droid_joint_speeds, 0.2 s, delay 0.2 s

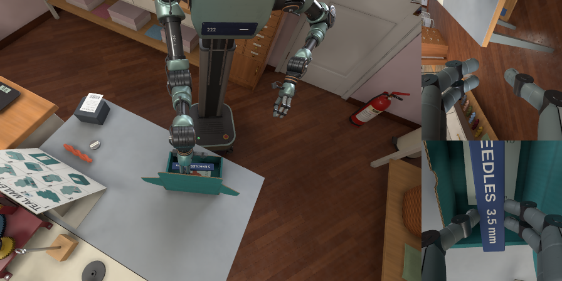R joints 37 -4 73 -5 -105 7, 613 -207 129, 8 -2 -100, 99 -10 8, 27, tips 0 -22 145, 12 21 146, -12 22 146. L joints -41 55 140 18 -34 41, 396 240 166, 72 -34 -60, -64 0 -77, 30, tips 0 24 146, 12 -23 147, -12 -23 147. Torso joints 771. Base. Camera 878 -177 914, -43 10 -90, 9 99 7

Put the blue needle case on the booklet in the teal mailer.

[0.09, 0.03, -0.75, 0.02, 0.66, 0.04, 0.90, 0.000, 0.000, 0.000, 0.000, 0.000, 0.000, 0.000, 0.000, 0.000, -0.02, 0.06, 0.00, -0.05, 0.04, 0.09, 0.76, 0.000, 0.000, 0.000, 0.000, 0.000, 0.000, 0.000, 0.000, 0.000, 0.000, 0.000, 0.000, 0.00]
